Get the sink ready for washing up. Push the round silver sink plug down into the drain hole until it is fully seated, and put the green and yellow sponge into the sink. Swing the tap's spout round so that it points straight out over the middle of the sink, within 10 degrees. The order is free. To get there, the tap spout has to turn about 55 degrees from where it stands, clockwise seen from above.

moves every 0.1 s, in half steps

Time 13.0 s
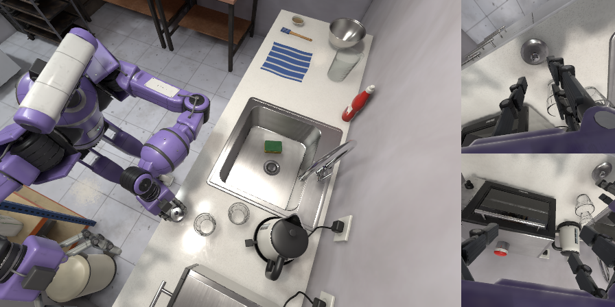C566 R427646233553582478538500593128e322637235 L452710281524595481564500577044e473667368

L500500500500502500500
hold
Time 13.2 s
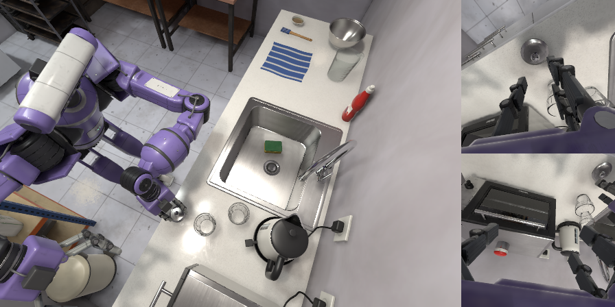C566 R428646233553582478538500593128e322637235 L452710281524595480564500577044e473667368

hold
L500512500500500500494
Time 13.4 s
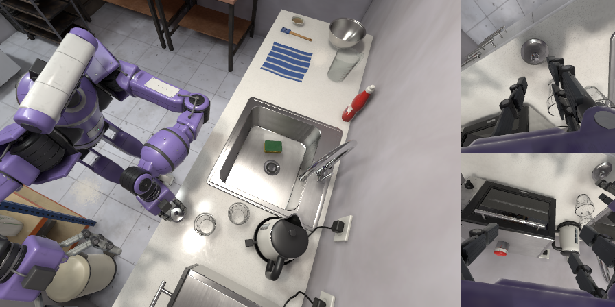C566 R428646233553582478538500593128e322637235 L452710281524595480564500577044e473667368

L502524501
L502534501
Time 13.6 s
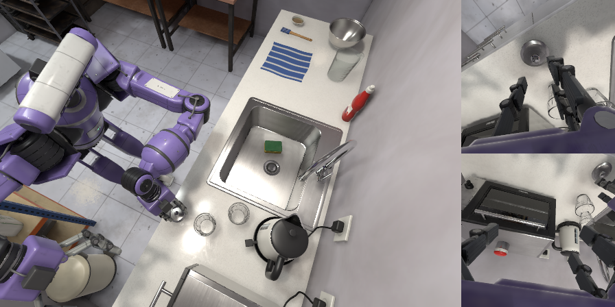C566 R427646233553582479538500593128e322637235 L452712281524595480564500577044e473669368

L502540500
L500542500
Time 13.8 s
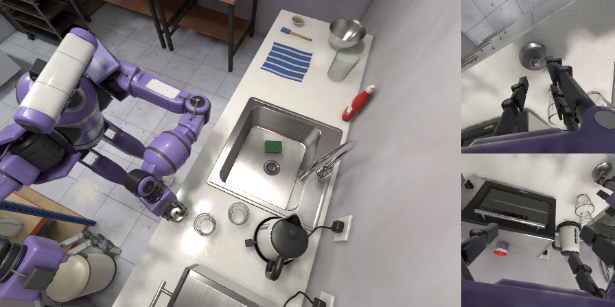C566 R428646233553582478538500593128e322637235 L452717281524595480564500577038e473671369

L498540500
L500534500
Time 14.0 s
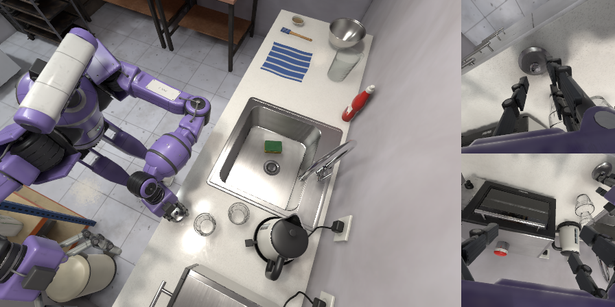C566 R427646233553582479538500593128e322637235 L452721281524595481564500577038e473674369

L500524500
L500512500
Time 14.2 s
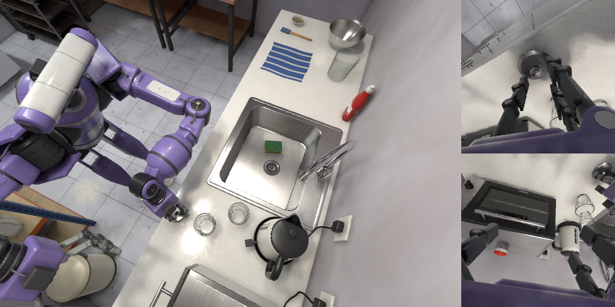C566 R428646233553582478538500593128e322637235 L452724281524595480564500577038e473675369

hold
hold
L500500500500500500474
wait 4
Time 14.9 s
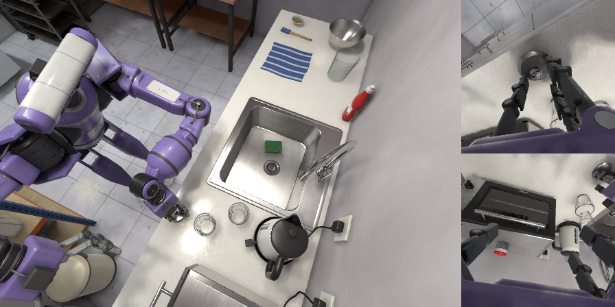C566 R428646233553582478538500593128e322637235 L452725281524595480564500577038e473675370

hold
hold
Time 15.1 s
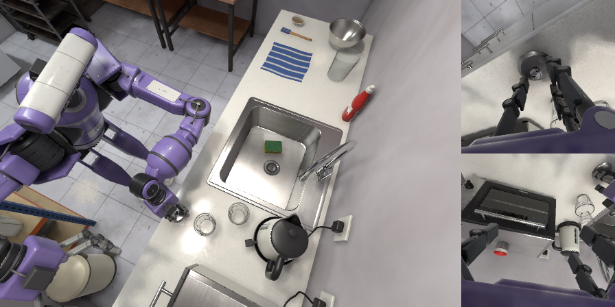C566 R428646233553582478538500593128e322637235 L452725281524595480564500577033e473675370

hold
hold
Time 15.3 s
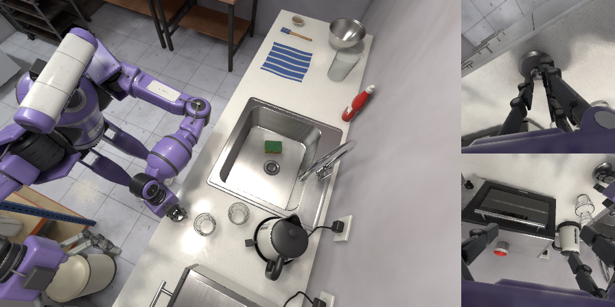C566 R428646233553582478538500593128e322637235 L452725281524595480564500577018e473675370

hold
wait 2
L504486507
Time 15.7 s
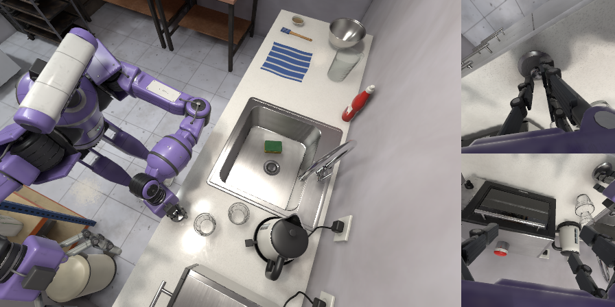C566 R428646233553582478538500593128e322637235 L452725281524595480564500577018e473675370

L510470516
L523456529
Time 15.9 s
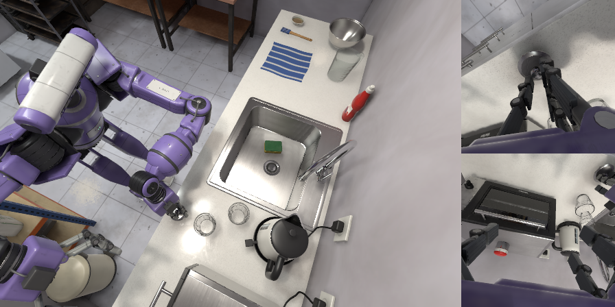C566 R428646232553582479538500593128e322637235 L453721283524595480564500577018e473674371

L536450541
L557454550500496500500
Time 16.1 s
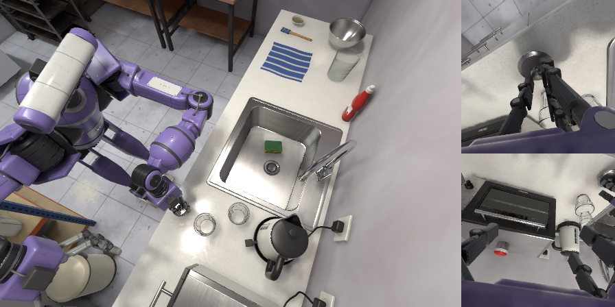C566 R427646233553582479538500593128e322637235 L457716287524595480564500577018e476671376

L575468556500492500500
L587482556500492500500
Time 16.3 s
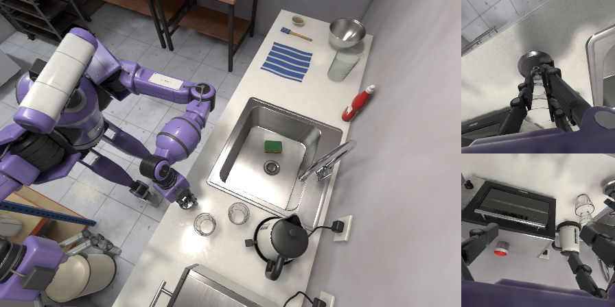C566 R427646233553582479538500593128e322637235 L465712294524595480562500578018e478668384

R502500501500500500460 L590494553500494500500
R512504507500500498460 L592498552502494500500
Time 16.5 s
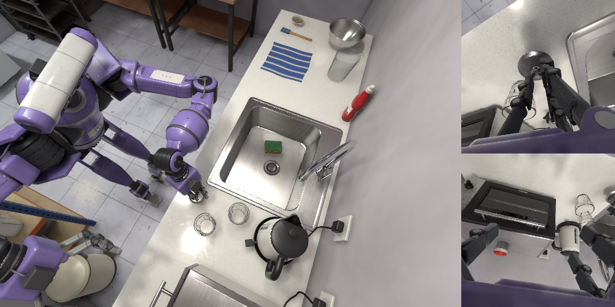C566 R428646233553582479538500593128e322637235 L476711300525595481560500580018e479668392

R526506516499498496460 L592500552502492500500
R544510529499496496500 L592498552500492500500
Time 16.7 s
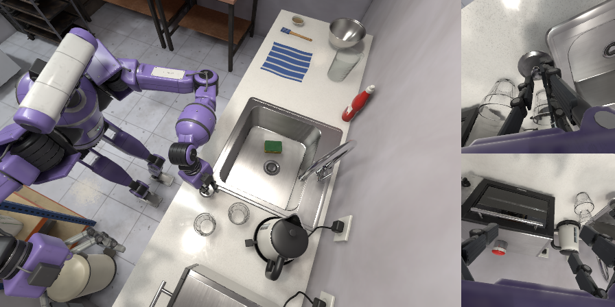C566 R430647234555581479537500593127e323636234 L486711306525595482558500582018e480667399

R558516538499494494460 L593500554500492498500
R573520547498494492460 L593500554500492498500
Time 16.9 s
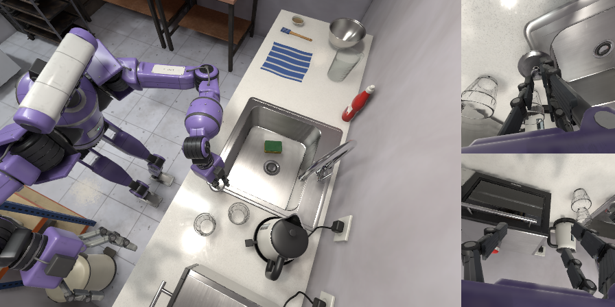C566 R437649239557580479535499594097e327635234 L496711312526595483555500583018e480667405

R580520553498492490473 L590498553500492500500
R585520554497492488500 L590498553500494500500
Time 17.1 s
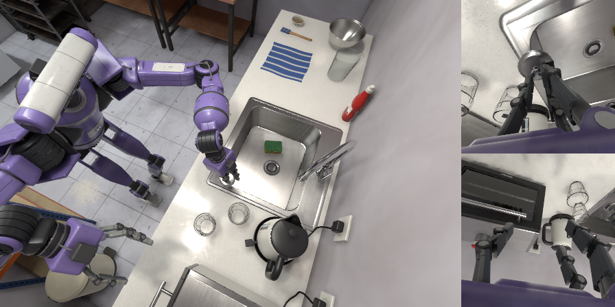C566 R446651244560578480533499595088e334633233 L506711318526595484553500585018e480666410

R585522554497492488500e561478498 L590498553500494498500
R585520556498492490500 L592498552500492498500e499502521
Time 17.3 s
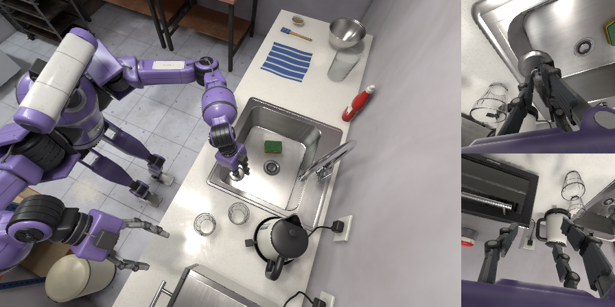C566 R455654250563575481530499595069e341631232 L517711324526595484551500586018e480666414

R583518556497492488500 L592498552500492498500
R585522554499492488500 L590504553501492498500
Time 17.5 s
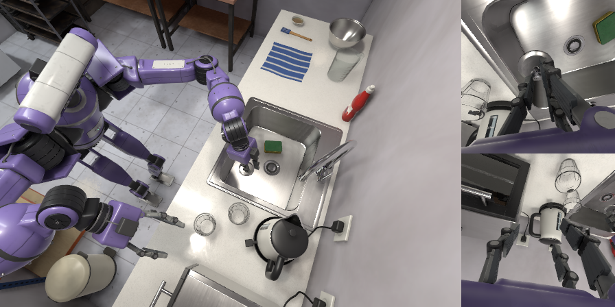C566 R465656257566573482527499596070e349629233 L527711329526595485549500587018e480666416

R585520554499492488500e574484509 L590504553501492498500
R585522554498492490500 L588514551500492500500
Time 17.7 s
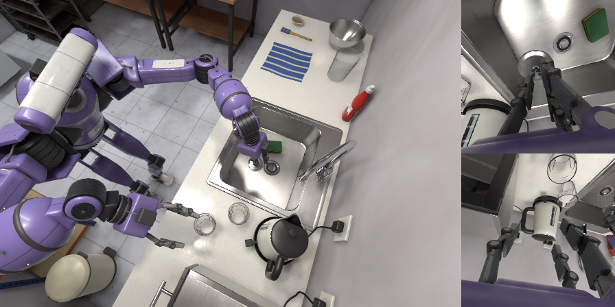C566 R474658263570570484524498597070e357627233 L537711335527595486546500589018e480666417

R585520556497492488500 L586528550500492498500
R585522554497492488500 L580550545500492498500
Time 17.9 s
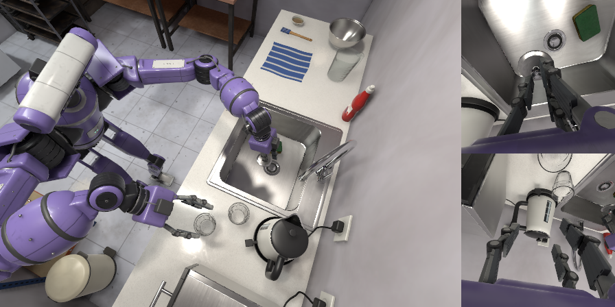C566 R484661269573567485521498598070e367627235 L547714341527595487543500590018e480667416

R585520554497492488500 L571566539500490498500
R585518554500492490500 L556580530501490498500
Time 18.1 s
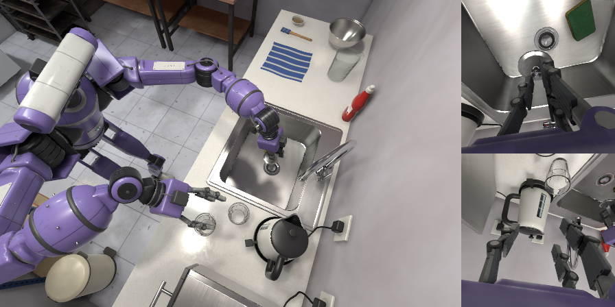C566 R493663275576564487518498598070e376627237 L555721346528595487540501592018e480669414

R585518554500492490500e576506525 L542592523501492498500
R585520554497492488500e575508530 L529598518500492498500
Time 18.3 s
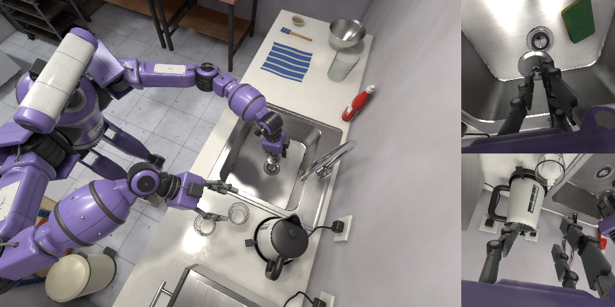C566 R503665282578561489515498599070e385628240 L560731349528595489537500593018e479674412

R585520554497492488500e576512534 L519600512500492498500
R585520554497492488500 L514594505500494500500
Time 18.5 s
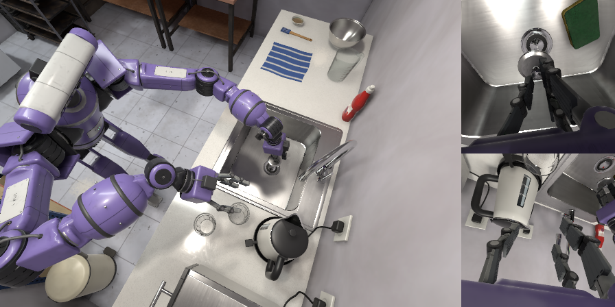C566 R512668288581558491512498599070e394629244 L563742351529595489534500594018e479679410

R584518552497492488500 L509578502500496500500
R584522552497492488500 L505558503502496500500
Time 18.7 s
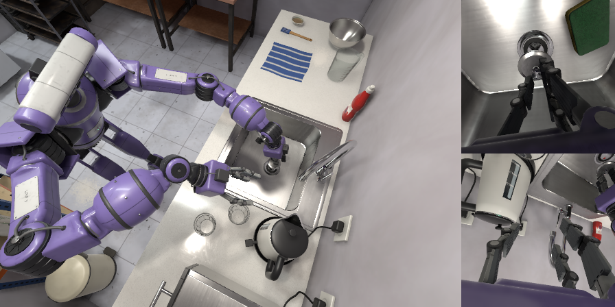C566 R521670294583555493509499600070e402632249 L564751351529595490533500594018e478683407

R586518552497494488500 L502536501
R587518547498494490500 L502516500500498500500
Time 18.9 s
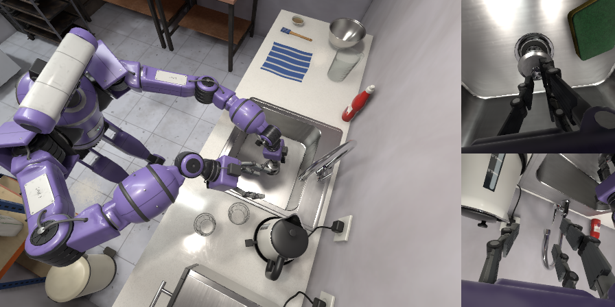C566 R531673300585552495506499600070e410635254 L565755352529595491532499595018e478685405

R588514541498492490500
R580510526498494492500
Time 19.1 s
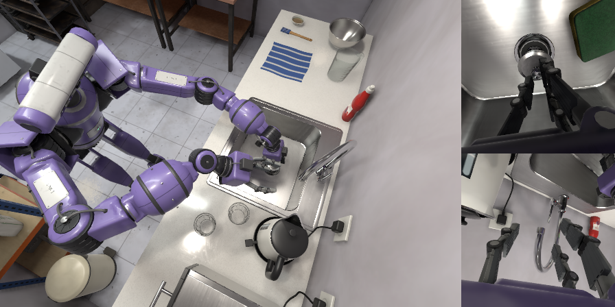C566 R541675305587549497503500600070e417638260 L565756351529595491531500595018e478685405

R569504515
R553502506499500496500
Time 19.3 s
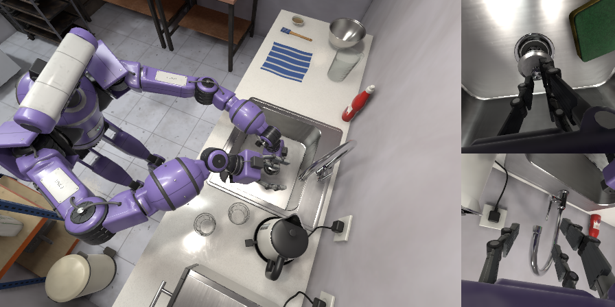C566 R547675307588548498502500600070e422640265 L565756351529595491531500595018e478685405

R533500500
R516498496
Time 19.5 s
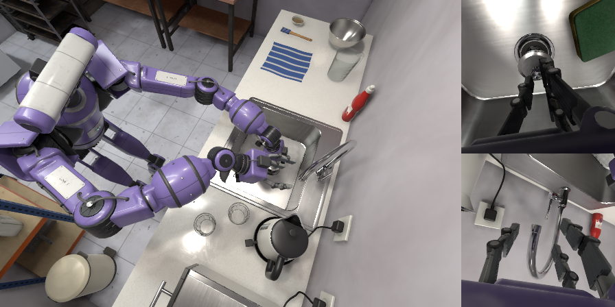C566 R552676308588547498502500600070e424642268 L565756351529595491531500595018e478685405

hold
hold
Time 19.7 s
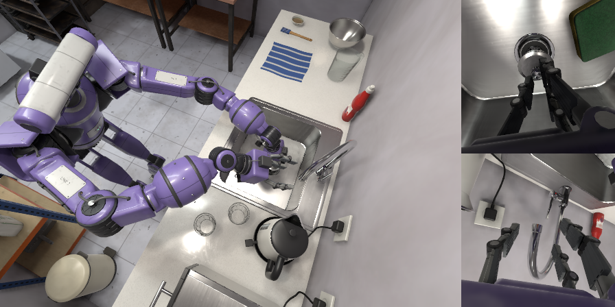C566 R553675308588547498502500600070e425642269 L565756351529595491531500595018e478685405

hold
R512500497 L498514500
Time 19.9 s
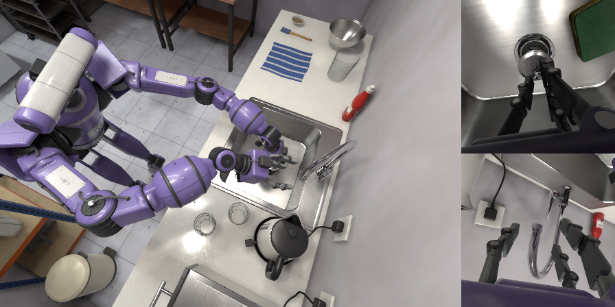C566 R553675308588547498502500600070e425642268 L565756351529595491531500595018e478685405

R526500498 L498530500
R539502499 L498540500498500499500
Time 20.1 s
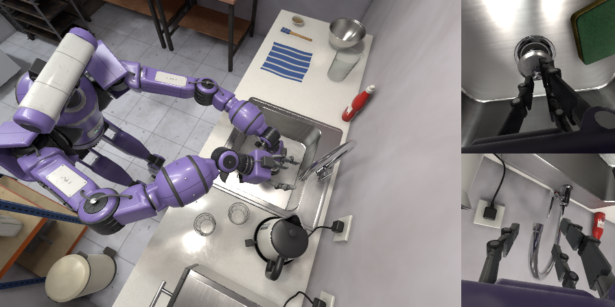C566 R556675307588547498502500600070e426642271 L564759352529595491531500595018e477686404

R545500500 L500540500
R547500497 L500532500
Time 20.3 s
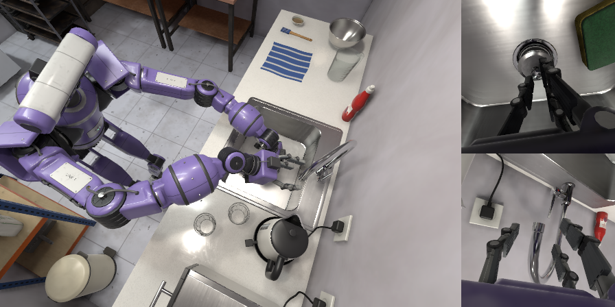C566 R561676307588547498502500600070e429643275 L564764352530595490531501595018e477689404

R545498498 L498524500
R536500498 L500520500
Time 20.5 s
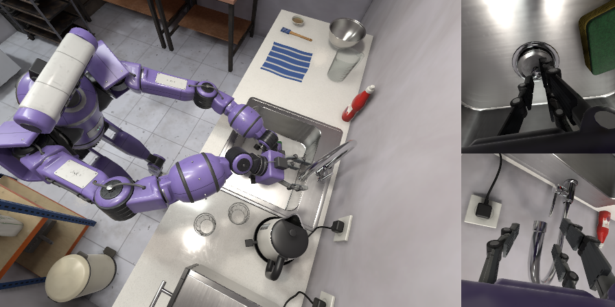C566 R566676307588547498502500600070e432645280 L564767352530595490531501595018e476690403

R525498500500500500460 L500522500
R512498499502500500460 L500524500
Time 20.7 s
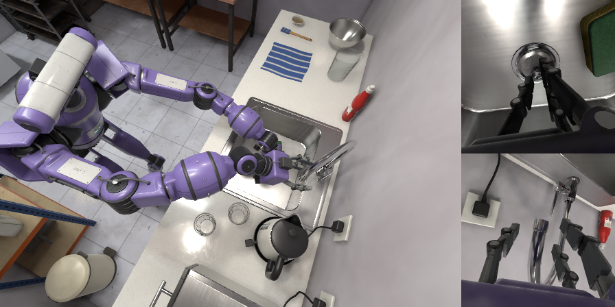C566 R569675307588547498502500600070e434646284 L564767352530595490531500595018e476690402

R506500499500500500460 L500532502
L500534502500500500500
